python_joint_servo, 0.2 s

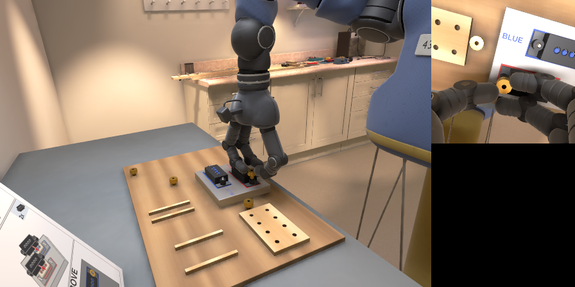R joints 120 32 -119 138 -64 8 -94, 515 -121 56, 0 0 -100, 26 -97 0, 3, tips 0 -16 158, 15 16 160, -15 2 156. Torso joints 609. Camera 749 333 319, -30 -89 -36, -94 34 -6
arm.servo_j([2.095, 0.563, -2.075, 2.405, -1.117, 0.143, -1.641])
arm.gripper.move(0.003)
arm.move_thumb(0.000, -0.016, 0.158)
arm.move_index(0.015, 0.016, 0.160)
arm.move_middle(-0.015, 0.002, 0.156)
torso.move(0.609)

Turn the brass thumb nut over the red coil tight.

arm.servo_j([2.089, 0.560, -2.068, 2.403, -1.121, 0.144, -1.237])
arm.gripper.move(0.000)
arm.move_thumb(0.000, -0.006, 0.153)
arm.move_index(0.015, 0.005, 0.156)
arm.move_middle(-0.015, 0.000, 0.156)
torso.move(0.608)
